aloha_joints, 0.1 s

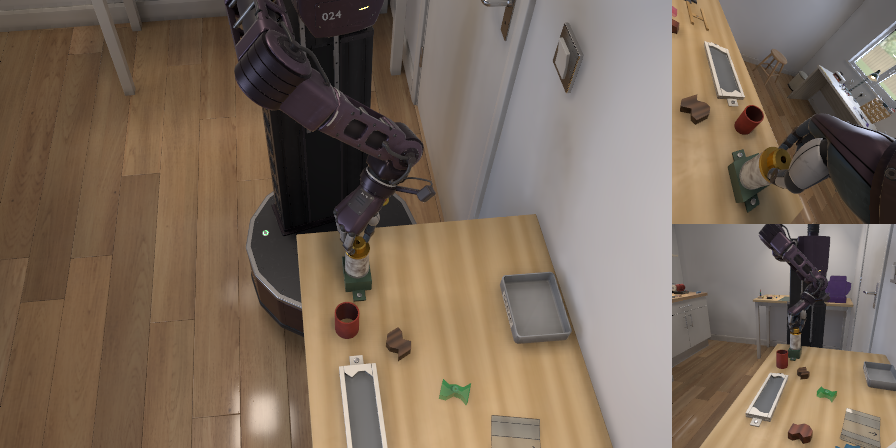R joints 100 11 -135 101 77 -80 160, 473 -102 121, 0 0 -100, 36 -93 0, 12, tips 13 23 104, 15 58 105, 5 37 59, -8 33 52, -17 33 47. Torso joints 735. Base. Camera 1114 -356 1146, -55 18 -81, 33 94 -1
[1.744, 0.196, -2.355, 1.756, 1.346, -1.402, 2.798, 0.14, 0.013, 0.023, 0.104, 0.015, 0.058, 0.105, 0.005, 0.037, 0.059, -0.008, 0.033, 0.052, -0.017, 0.033, 0.047, 0.735, 0.000, 0.000, 0.000]

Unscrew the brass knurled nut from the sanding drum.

[1.819, 0.249, -2.452, 1.939, 1.050, -1.244, 2.614, 0.00, 0.016, 0.050, 0.094, 0.017, 0.034, 0.096, 0.005, 0.037, 0.056, -0.008, 0.034, 0.051, -0.018, 0.033, 0.046, 0.733, 0.000, 0.000, 0.000]
